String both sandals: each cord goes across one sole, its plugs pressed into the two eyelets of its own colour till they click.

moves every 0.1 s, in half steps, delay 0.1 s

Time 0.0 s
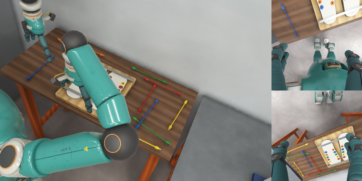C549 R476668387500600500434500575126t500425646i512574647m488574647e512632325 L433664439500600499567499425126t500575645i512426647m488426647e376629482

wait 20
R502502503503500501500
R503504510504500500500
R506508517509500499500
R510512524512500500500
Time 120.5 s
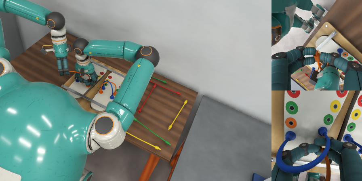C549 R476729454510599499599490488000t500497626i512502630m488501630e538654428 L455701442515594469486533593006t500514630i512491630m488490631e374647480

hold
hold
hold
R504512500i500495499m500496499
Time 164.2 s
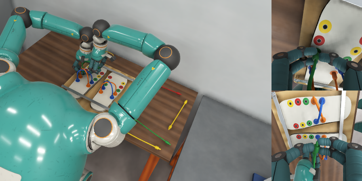C549 R489702455497600502450501413006t500487629i512510630m488510630e551636411 L470732473493599487597504477000t500511628i512492630m488495629e401671491

Lt500503499i500497500m500496500
Lt500502500
Lt500499500i500498501
hold
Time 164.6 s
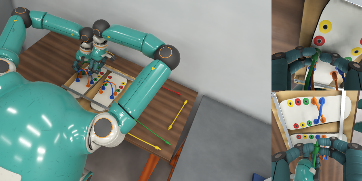C549 R489702455497600502450501413006t500487629i512510630m488510630e551636411 L470732473492599487597504477006t500514628i512490629m488492629e401671491

L500500500502500499500m500499501
L500492500503500498500
L498480501510500494500e489476497
L498468501521500488500i500500501
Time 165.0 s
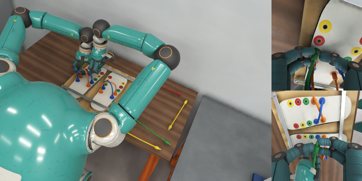C549 R489702455497600502450501413006t500487629i512510630m488510630e551636411 L470732473493599488597504477006t500513628i512488630m488491630e400670491

L498468501521500488500m500500499
Lt500501500i500499500m500497499
L501496502t500501501m500496500
L501500502m500497501
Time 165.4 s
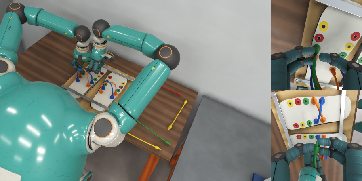C549 R489702455497600502450501413006t500487629i512510630m488510630e551636411 L470727473500600500597500477006t500513628i512488630m488490629e397665490

Lt500501501m500498501
hold
L498500501502500508500t500495501i500504501m500504501
L498498501506500517500
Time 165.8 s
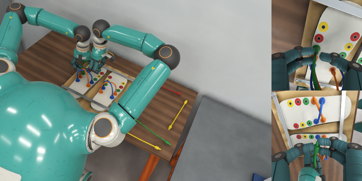C549 R489702455497600502450501413006t500487629i512510630m488510630e551636411 L470727473499600500597500477009t500514629i512487630m488487630e397665490

L499498498506500517500t500495500i500505500m500505500
Lt500496500i500506500m500505500
L498500501t500496500m500505500
Lt500496500i500505500m500505500
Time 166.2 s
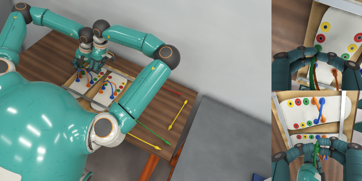C549 R489702455497600502450501413006t500487629i512510630m488510630e551636411 L470726473490599503597510477000t500508630i512494631m488493631e403664490

L500504500t500496500i500506500m500506500
L500512500t500495499
L502520499t500499499i500502499m500501499
L504526500t500497498i500503497m500503497
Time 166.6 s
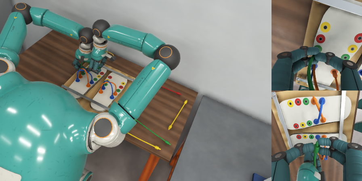C549 R489702455497600502450501413006t500487629i512510630m488510630e551636411 L470727473491600503597510477000t500504629i512497632m488497632e403665490

L507534500499500503500t500496498i500505496m500505496
L504540500t500495498i500506497m500506497
L500540500m500506498
Lt500496501
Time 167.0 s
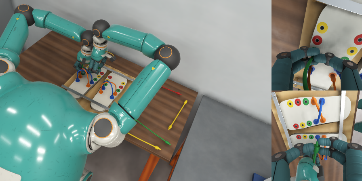C549 R489702455497600502450501413006t500487629i512510630m488510630e551636411 L472730473490599503597510478000t500503625i512498629m488498629e405667491

hold
hold
L496514500t500499502i500503500m500503500
L496502500497500499500t500508504i500493502m500493502
L492492502496500489500t500518505i500485501m500485501
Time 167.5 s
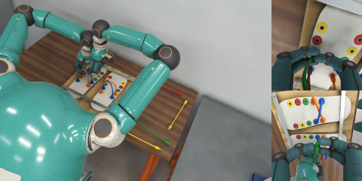C549 R489702455497600502450501413006t500487629i512510630m488510630e551636411 L471730473490599503597510478000t500503625i512498629m488498629e405667491

L489482502495500480500t500521504i500480502m500480502
L491476501498500485500i500484501m500484501
R502500503500498500500 L498476504
R518506517499480498500 L508474521
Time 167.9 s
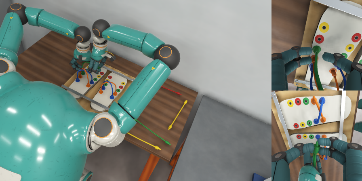C549 R489702455497600502450501413006t500487629i512510630m488510630e551636411 L470727473500600501597500478024t500522630i512481631m488480631e397666491

R532512534498458497500 L511466542i500498500
R540516546497442499500 L512440547
R538524552498432504500 L507418543500506500500e502460492
R520538553497432514500 L490422534500526500500
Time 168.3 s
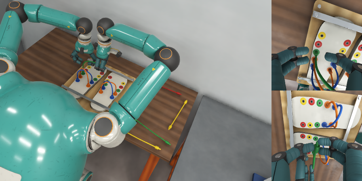C549 R495704462498600501475500403006t500487629i512510630m488510630e553641413 L472718480500600500597500477031t500525630i512476631m488476631e398663490

R498552555497438523500 L472444531500546500500
R483560553499444529500 L466472525500552500500
R475560548501450532500 L467494520499548503500
R478550537503462528500 L474500515499540503500
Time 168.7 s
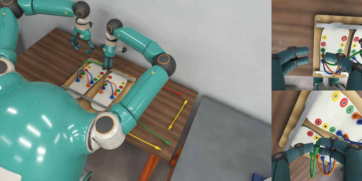C549 R496714474484599495522499403006t500487629i512510630m488510630e553655420 L467705487501600500587500451031t500525630i512476631m488476631e393658489

R483536526503474521500 L483500510500528500500
R489518513503486510500 L491502505500514500500
R498506504 L497502502
hold
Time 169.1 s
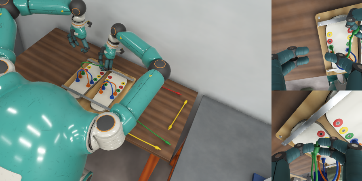C549 R492722480470595492542506410006t500487629i512510630m488510630e552665423 L463705489500600500574500433031t500525630i512476631m488476631e389659488

R502500499500500500500
R500500500
Rt500504497i500497498m500497499 Lt500503500i500497500m500496500
R500500500500498500500t500502499i500499500m500499500 Lt500505500i500495500m500495500
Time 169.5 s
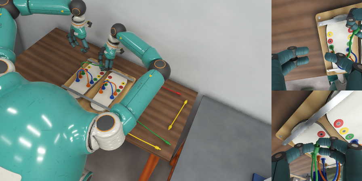C549 R492722480470595492543506410006t500487629i512510630m488510630e552665423 L463705490500600500574500433031t500525630i512476631m488476631e389659488

R500500500501496502500t500499500i500501500m500501500 Lm500495500
Rt500498500i500502500m500502500e498492501
R500498500500498500500t500497500i500503500m500503500
Rt500496500i500505500m500504500
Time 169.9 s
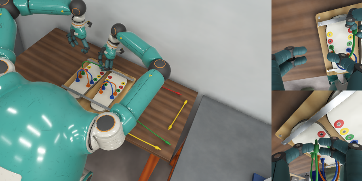C549 R492722480470595492545507411010t500485629i512512630m488512630e552664423 L463705490500600500574500433041t500530630i512471631m488471631e389659488

R503498501t500490500i500511500m500511500
R522486505500502500500i500510500m500510500
R546472507499504498500
R570468484498508497500
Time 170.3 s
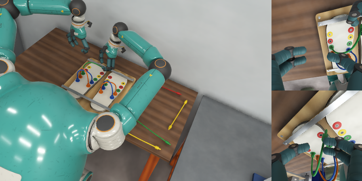C549 R497719481470595492544506410030t500476629i512522630m488522631e553663422 L463705490500600500574500433042t500530630i512471631m488471631e389659488

R583474455499512494500 L502500496499504498500
R584488426498516492500i500501500m500501500 L516498484497516490500
R575502408497516490500 L530498468491530482500
R569508402497516490500 L545500454488544472500
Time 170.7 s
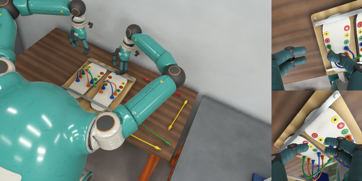C549 R512716469474596494535503406032t500475629i512524630m488524631e564660411 L465705487505600498568495427042t500530630i512471631m488471631e389659488

R568508400497516490500 L555502444487554463500e495518503
R568508400497518490500 L559500439489558458500e493526504
R568508400497518490500 L561498438492558456500e499532505
R567510401497516490500 L561500438497556453500
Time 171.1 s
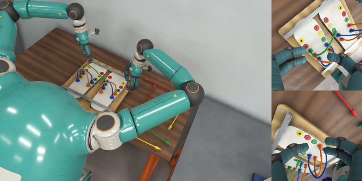C549 R528718447480598496522500403032t500475629i512524630m488524631e578657390 L478705475528594483530475408042t500530630i512471631m488471631e388664489

R569508402498516489500 L559500439501554451500
R567506401499516491500 L551508446504546456500
R568506400499518491500 L543518455504536460500
R568508400498518492500 L527532475503522475500
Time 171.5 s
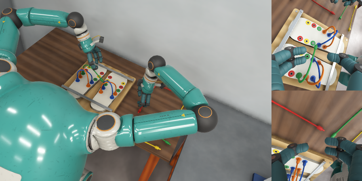C549 R543720426487599498510499400032t500475629i512524630m488524631e584657364 L491706462550581470485474405042t500530630i512471631m488471631e390673491

R568508403498516492500 L508540490
R568508403499516491500 L502526499
R567508401501518490500
R567508401501518490500e453506383
